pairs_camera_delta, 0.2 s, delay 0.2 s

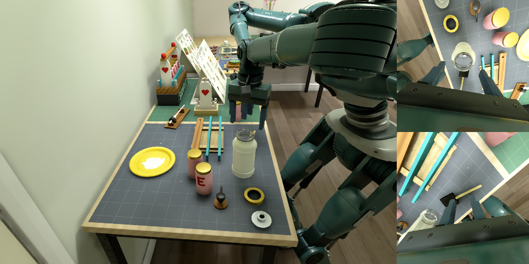R 193 -72 906, 5 84 55, 66 -44 61, 34. L 148 -32 694, 5 84 54, -86 -24 45, 80. Base. Camera 1316, -5 -84 -54

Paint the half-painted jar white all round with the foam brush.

R: position x=+0 y=-1 z=-1 rotation rx=-0.1 ry=-0.1 rz=+0.0 | L: position x=+0 y=+6 z=+5 grip=-13 | base forward=+0 left=+0 turn_left=+0.0
